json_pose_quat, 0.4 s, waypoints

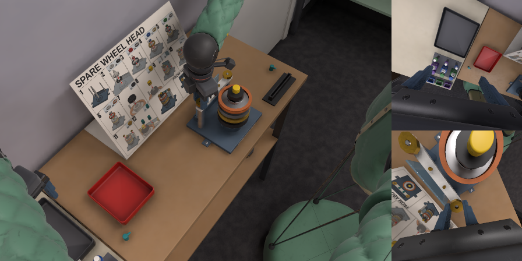R 611 65 1009, 0 0 -100, -86 50 0, 28. L 709 594 1185, 0 0 -100, 0 -100 0, 110. Camera 298 659 1903, 26 -47 -84, -88 -47 -1
{"right": {"position": [0.611, 0.065, 1.009], "rotation": [0.001, -0.499, 0.867, 0.001], "gripper": 0.028}, "left": {"position": [0.709, 0.594, 1.185], "rotation": [0.001, 1.000, 0.000, -0.001], "gripper": 0.110}}

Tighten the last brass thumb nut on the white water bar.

{"right": {"position": [0.610, 0.065, 1.008], "rotation": [0.000, -0.217, 0.976, -0.001], "gripper": 0.000}, "left": {"position": [0.709, 0.593, 1.185], "rotation": [0.000, 1.000, 0.000, -0.001]}}
